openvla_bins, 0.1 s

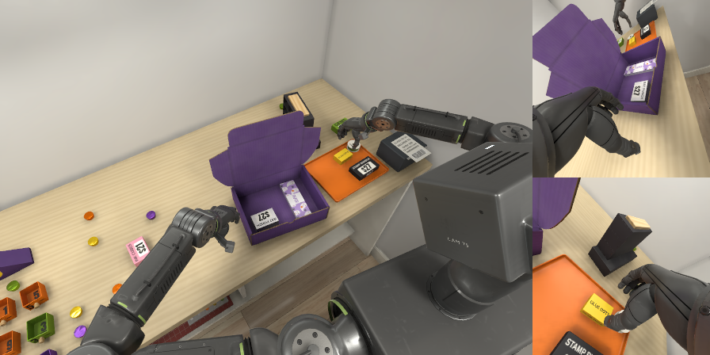R 284 -126 1066, 1 62 78, -60 -62 51, 49, tips 13 8 105, 18 71 105, 3 70 105, -10 71 102, -23 73 92. L -100 144 820, 1 62 79, -38 73 -56, 60, tips 12 -3 105, 17 -75 105, 3 -75 105, -10 -76 102, -23 -77 91. Base. Camera 865, -2 -62 -79

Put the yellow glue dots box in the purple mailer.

128 127 128 129 128 128 158 128 128 128 128 128 128 128 128 128 128 128 128 128 128 128 128 128 128 128 128 128 189 128 128 128 128 128 128 128 128 128 128 128 128 128 128 128 128 128 128
